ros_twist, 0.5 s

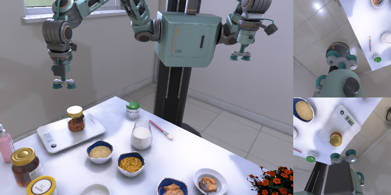R 523 -566 198, 0 -2 -100, 0 -100 2, 40. L 529 53 317, 0 0 -100, 0 -100 0, 40. Camera 1203 -371 534, -87 13 -48, 11 99 6

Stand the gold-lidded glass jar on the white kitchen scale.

right_twist: {linear: {x: -0.001, y: 0.000, z: 0.008}, angular: {x: 0.00, y: 0.00, z: 0.00}}
right_gripper: {position: 0.040}
left_twist: {linear: {x: 0.000, y: 0.000, z: 0.000}, angular: {x: 0.00, y: 0.00, z: 0.00}}
left_gripper: {position: 0.040}
